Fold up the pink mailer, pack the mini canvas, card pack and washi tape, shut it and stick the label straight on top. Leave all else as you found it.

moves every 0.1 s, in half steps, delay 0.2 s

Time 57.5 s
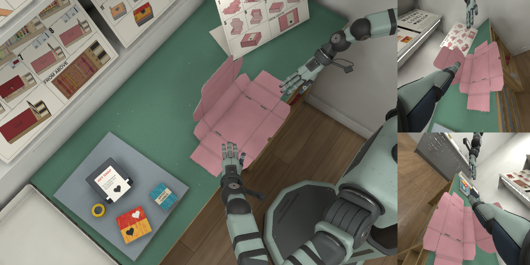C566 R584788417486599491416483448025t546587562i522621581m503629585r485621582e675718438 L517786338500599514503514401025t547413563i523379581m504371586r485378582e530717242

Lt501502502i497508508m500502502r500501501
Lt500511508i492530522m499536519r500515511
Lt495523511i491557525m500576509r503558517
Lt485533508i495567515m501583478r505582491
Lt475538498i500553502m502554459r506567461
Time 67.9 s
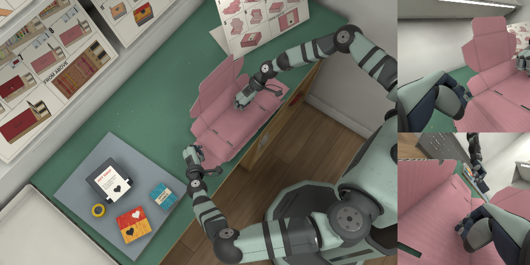C566 R533829416484598490421481441000t517537567i516534602m505536563r492533556e614742433 L489816369532572561563533429000t518463568i514460605m505464562r492466555e513747275

Ri500496498 L504500500
Ri499498499
Ri499500500
Ri499499499
Ri500499499
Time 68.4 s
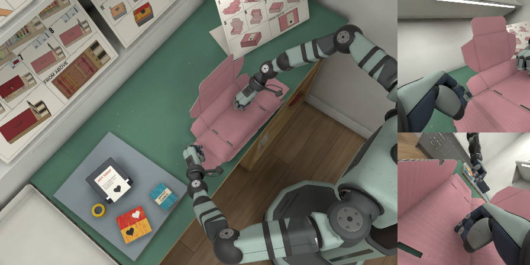C566 R533829416485598490421482441000t517537567i516531601m505536563r492533556e614742433 L490816369532572561563533429000t518463568i514460605m505464562r492466555e513747275

Ri499500500 L498500507
Ri499501501 L476508527500502500500
L449518552500506500500
L437522563500508500500
Ri499502501 L439520563500506500500
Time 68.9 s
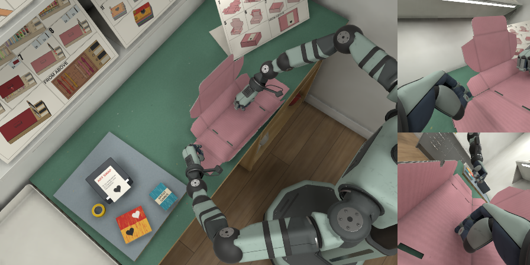C566 R534829416485598490421482441000t517537567i516531601m505536563r492533556e614742433 L486817372532572561562533429000t518463568i514460605m505464562r492466555e513751282

Ri498503501 L455518556
Ri498504501 L486516553501502502500
L511516551
Ri498505502 L526516550
L533506534
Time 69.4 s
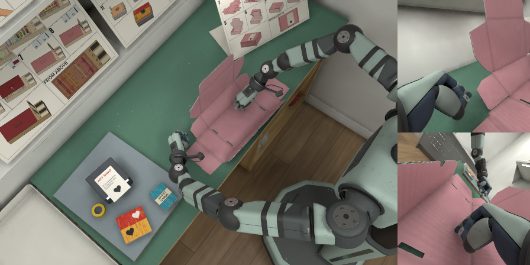C566 R534829416485598490421482441000t517537568i516532601m505536563r492533556e614742433 L476823388536572560558533425000t518463568i514460605m505464562r492466555e519763302

L537488507e484470474
L539474478498498501500e471452443
L543474462497500503500
L547484460493498505500
L552492467490496508500
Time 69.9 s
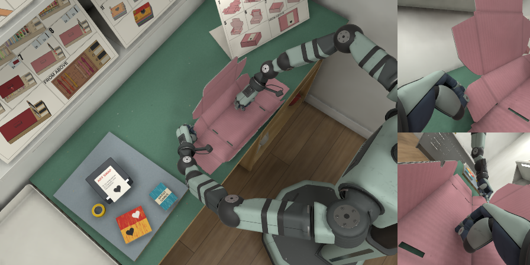C566 R534829416485598490421482441000t517537567i516533601m505536563r492533556e614742433 L484821390534573560559533426000t518463568i514460605m505464562r492466555e515756295

L556494478488498513500
L554496490485502517500
Ri498504502 L549496500483508522500
L543496507482514524500
L539496513480516527500
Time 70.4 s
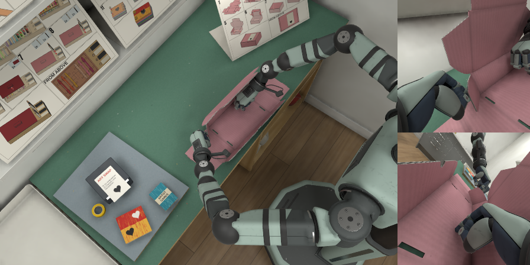C566 R534829416485598490421482441000t517537567i516532601m505536563r492533556e614742433 L497820384525582552556532423000t518463568i514459605m505464562r492466555e512745288

L533498519481516529500i500501500
L531498524486516529500i500501500
L528496528488516530500e503484535
L525496531491516531500e505488535
L519494533496516534500
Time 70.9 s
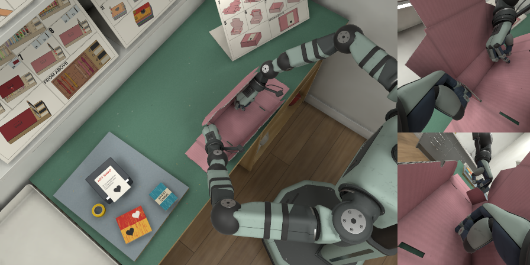C566 R534829416485598490421482441000t517537567i516532601m505536563r492533556e614742433 L505819388509593536536531412000t518463568i514460605m505464562r492466555e512738295

L516494535500514534500
Ri498505502 L510496537504512533500
L506498536506512532500
L501500536509508533500
L497504536511502534500i500498501
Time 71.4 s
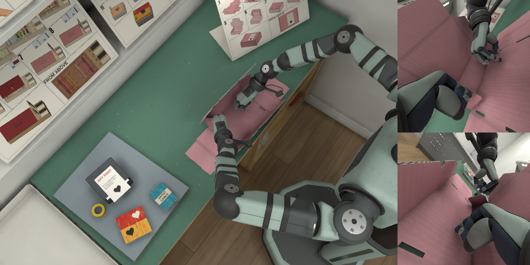C566 R534829416485598490421482441000t517537567i516533601m505536563r492533556e614742433 L508818396485592535514537408000t518463568i515461604m505464562r492466555e514737304

Ri498504502 L492506535510494532500
L490508534509490524500i500497501
L486508531505492513500i499497501
Ri498503502 L485508523
L492504512501500502500
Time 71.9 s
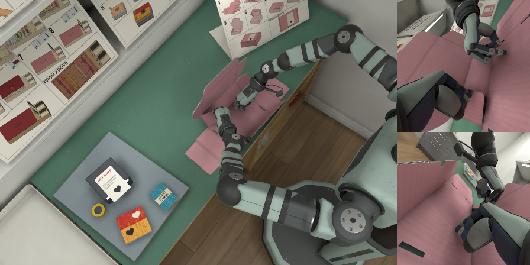C566 R534829416485598490421482441000t517537567i516533601m505536563r492533556e614742433 L506819406461582541504547412000t518463568i515460604m505464562r492466555e517744313

hold
Ri499503501
hold
Ri498504501
Ri498505502
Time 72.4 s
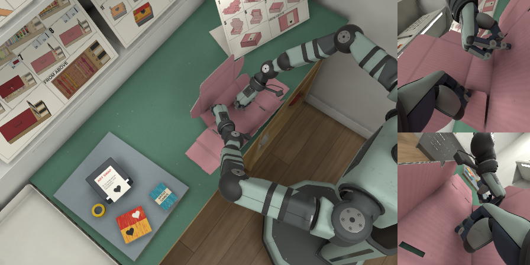C566 R534829416485598490421482441000t517537567i516532601m505536563r492533556e614742433 L504820408460582542504547412000t518463568i514459605m505464562r492466555e518744315

L500502500i500501500
hold
hold
L500500500
Ri498504502
L501498497499500498500
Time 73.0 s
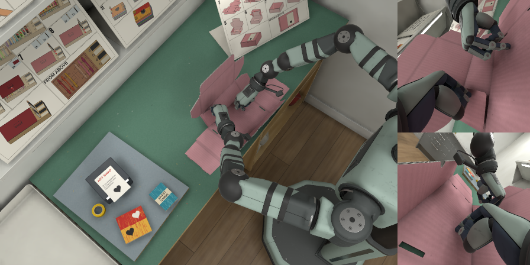C566 R534829416485598490421482441000t517537567i516533601m505536563r492533556e614742433 L504820408460582542504547412000t518463568i514460605m505464562r492466555e518744315

L509494479496506489500
L516488459491510476500e481474458
L515490451490506468500
L510492455491500467500
L506498461491494467500
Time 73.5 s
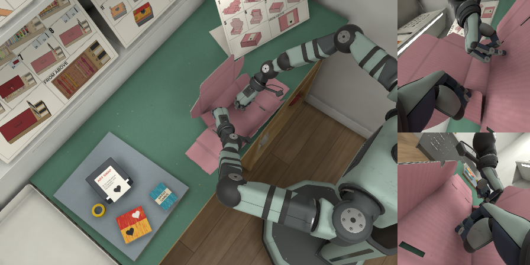C566 R534829416485598490421482441000t517537567i516533601m505536563r492533556e614742433 L507818401474588539507542409000t518463568i514460605m505464562r492466555e515740307

L501500463490492468500
L489498466487504477500
L476498466485518489500
L464494463482518492500
R508514503 L460490453481510490500
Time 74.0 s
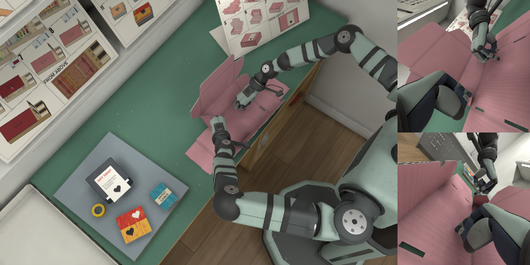C566 R534829416485598490421482441000t517537567i516533601m505536563r492533556e614742433 L506818391496595530513530406000t518463568i514460605m505464562r492466555e513734300

R516506496 L476480432487500490500
R525494486499504498500 L496478407495494491500e496476412
R532488472499504498500 L517478395502492493500
R532482466500504500500 L531482391507492495500
R534486465500506500500i499501501 L548494398513494495500
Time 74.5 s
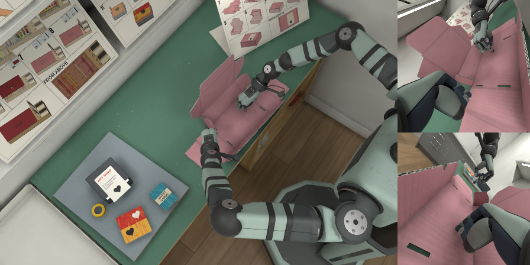C566 R537829414486598490420483443000t517537567i515537603m505536563r492533556e616739435 L502814371504598522515521403000t518463568i514460605m505464562r492466555e512728283

R536496465500506500500i500501501 L561510408517494495500
R530508471500504500500i500502501 L567522424518496497500
R519514482500504500500i500502501 L571528445516496498500
R510520492500502500500 L567534485513498499500
R504520499 L556536523509498501500
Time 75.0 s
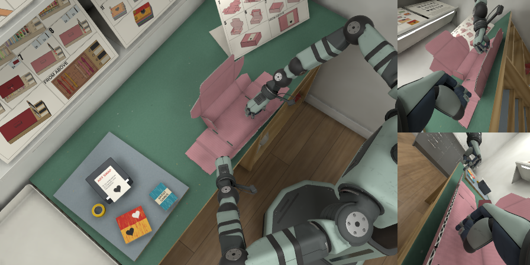C566 R544828406485599491417483446000t517537567i515539604m505536563r492533556e620737437 L518817350505593535520534408000t518463568i514460605m505464562r492466555e518734258

R504518500 L522524545504500500500
Ri499503501 L485508549
L460494546500502500500
L454490542497504499500e492488533
Ri499504501 L457490543493506498500e490484540
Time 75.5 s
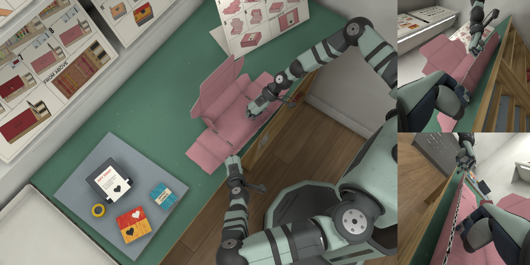C566 R544829406484598490418481446000t517537567i515537604m505536563r492533556e620738437 L520821359505592539520537410000t518463568i514460605m505464562r492466555e514739269

Ri499505502 L459492548486508497500e490480551
Ri499504501 L472494554483510496500e491478566
L483494560483512496500
Ri498507502 L500498560483514494500
Ri498509503 L512498560482514492500i500498501
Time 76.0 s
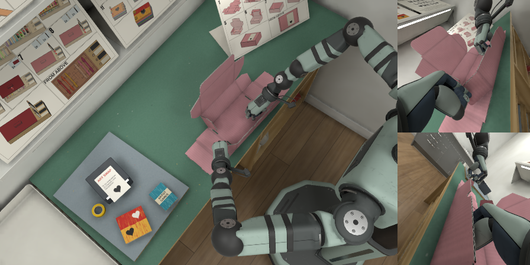C566 R544829406484598490418482446000t517536568i515537603m505536563r492533556e620738437 L511820371511595528514527405000t518463568i515461604m505464562r492466555e512734283

L527496552482514488500
Ri499506502 L540494542482514488500
Ri498508502 L550494528482512488500
L556496517483512489500
L559500503485512489500
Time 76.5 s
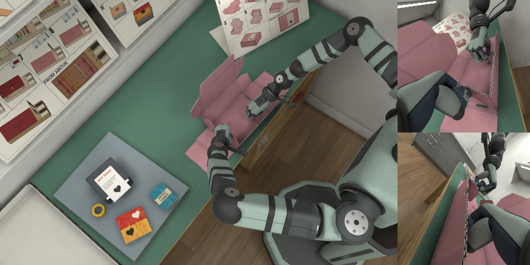C566 R544829406484598490418482446000t517537567i515538604m505536563r492533556e620738437 L519819383523597511504510401000t518463568i515460605m505464562r492466555e513730300

L559504492485512489500i499499500
L550508485
L537508484497504497500
Ri498508502 L519506488i499497501
Ri498509502
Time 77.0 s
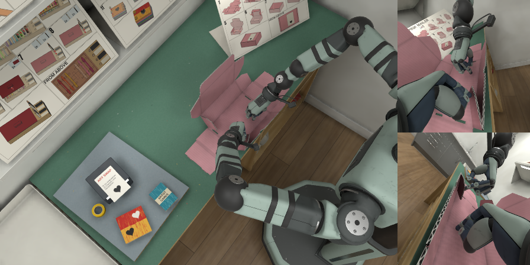C566 R544829406484598490418482446000t517537567i515538604m505536563r492533556e620738437 L532820381530595500497501400000t518463568i515461604m505464562r492466555e514728305

hold
hold
L459494512507494506500e496512491
L421488518515488511500i500501500e494514479
Ri498509502 L408488495520484518500
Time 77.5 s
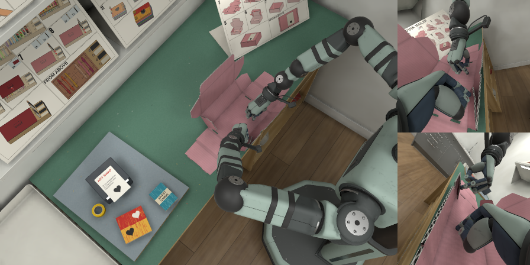C566 R544829406484598490418482446000t517537567i515539604m505536563r492533556e620738437 L531820382529596501497502400000t518463568i514458605m505464562r492466555e514728304

L418488465521484522500i500501500
L438468456514492520500i500501500
Ri498510503 L456446465505504517500
L478440500499520515500
L498452533499530513500
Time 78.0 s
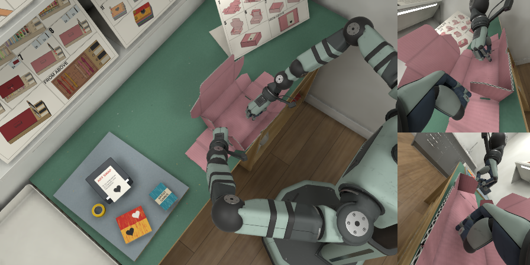C566 R544829406484598491418482447000t517537567i515538604m505536563r492533556e620738437 L511812376513598516503516401000t518463568i514460605m505464562r492466555e513725291

Ri498511502 L514472563502536512500
L522490577504538509500
L524504583505538507500
Ri498511503 L522516579505536507500
L518550557504528505500
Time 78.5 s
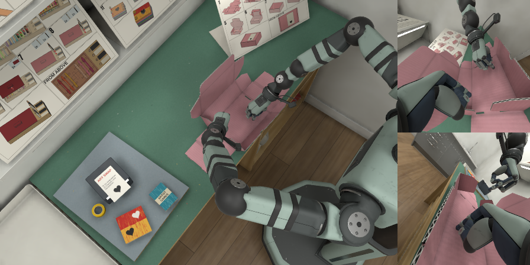C566 R544829406484598490418482446000t517537567i515539604m505536563r492533556e620738437 L514806391508599515472516406000t518463568i514460605m505464562r492466555e515723306

Ri498512503 L510582532503520503500
L502598512503512501500
Ri498511502 L499588503502506499500
L499566498
R503510501 L499546498
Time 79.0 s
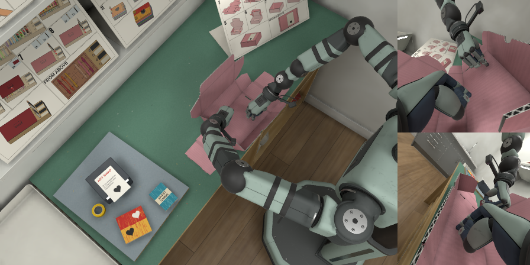C566 R544829406484598490418482446000t517537567i515540604m505536563r492533556e620738437 L516825400508598515455517412000t518463568i514460605m505464562r492466555e519740319

R502470499 L499522498
R500424500i498511502 L498518494
R500392506498504501500i499500500e539428511
R509392518496510500500i501495499e550440513 Li499497501
R516426537489520500500i501494498e557464514 Li499496501
